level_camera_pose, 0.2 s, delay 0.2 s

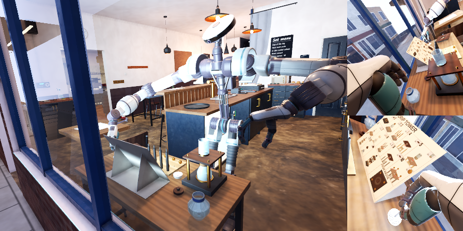R -458 503 1258, 0 100 -4, 3 -4 -100, 0, tips 22 48 153, 34 69 155, 9 67 155. L 316 287 714, -26 96 6, 95 26 -19, 68, tips 21 -14 153, 34 -102 155, 9 -102 154. Base. Camera 1338, -1 22 98, 100 6 0
R385626565500600496503496400000t500500500i500500500m500500500 L579572429474596506595526481068t500500500i500500500m500500500 B500500500

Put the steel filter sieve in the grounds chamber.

R392603561500600496503496400000t500506498i499496499m500498499
